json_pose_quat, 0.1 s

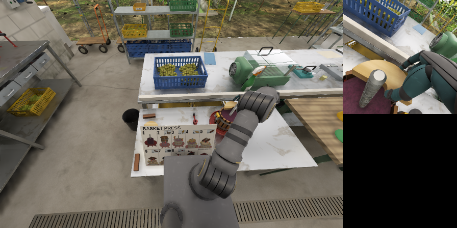R 498 -300 209, 2 28 -96, 100 -5 0, 33, tips 13 9 104, 13 71 105, 5 38 53. Base. Camera 12 155 807, 58 -2 -82, -4 -100 0
{"arm": {"position": [0.498, -0.300, 0.209], "rotation": [0.096, -0.716, -0.684, -0.103], "gripper": 0.033, "thumb": [0.013, 0.009, 0.104], "index": [0.013, 0.071, 0.105], "middle": [0.005, 0.038, 0.053]}, "base": [0.000, 0.000, 0.000]}

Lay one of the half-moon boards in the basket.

{"arm": {"position": [0.488, -0.292, 0.206], "rotation": [0.100, -0.698, -0.703, -0.100], "gripper": 0.018, "thumb": [0.014, 0.028, 0.101], "index": [0.015, 0.052, 0.103], "middle": [0.005, 0.037, 0.053]}}
